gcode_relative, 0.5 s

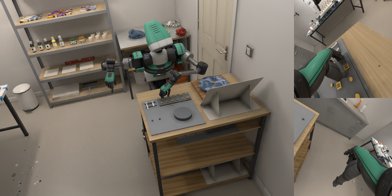R 400 -475 177, 0 0 -100, 94 -35 0, 70, tips 15 -12 123, 16 102 125, 6 44 74, -10 40 66, -22 39 60. L 485 -60 46, -1 1 -100, 2 100 1, 29, tips 15 -25 124, 24 -69 125, 6 -69 125, -10 -40 66, -21 -39 60. Base. Camera 2097 -416 1246, -80 10 -59, 21 97 -12

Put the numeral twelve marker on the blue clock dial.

T1 G91 G1 X0.0 Y0.0 Z0.0 A0.0 B0.0 C0.0 S69.8
T2 G91 G1 X0.0 Y-3.0 Z-5.7 A0.0 B0.0 C-0.5 S29.2
